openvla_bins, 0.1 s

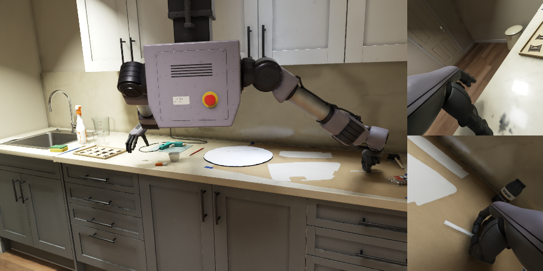R 749 166 1486, 6 97 25, 30 -25 92, 0, tips 16 36 108, 21 52 110, 5 45 63, -12 43 56, -28 39 51. L -355 63 1748, 6 95 31, 78 -23 58, 96, tips 15 12 123, 26 -105 124, 5 -106 125, -16 -106 122, -40 -102 103. Base. Camera 536, -5 -97 -23

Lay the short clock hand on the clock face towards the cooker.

127 125 127 128 128 128 1 128 128 128 128 128 128 128 128 128 128 128 128 128 128 128 128 128 128 128 128 128 255 128 128 128 128 128 128 128 128 128 128 128 128 128 128 128 128 128 128
